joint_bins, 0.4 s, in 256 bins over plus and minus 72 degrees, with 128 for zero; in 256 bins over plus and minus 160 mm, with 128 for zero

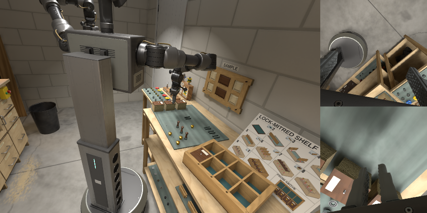R joints 84 49 -107 114 -72 -13 69, 431 -330 991, 0 0 -100, -100 8 0, 17. L joints 156 46 -138 111 -83 41 -150, 423 402 1372, 0 0 -100, 94 -33 0, 110. Torso joints 907. Base. Camera -673 -497 1519, 86 22 -47, 29 -95 8

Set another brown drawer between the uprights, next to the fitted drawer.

132 104 123 125 130 130 176 38 128 128 128 128 128 128 128 255 127 128 128 128
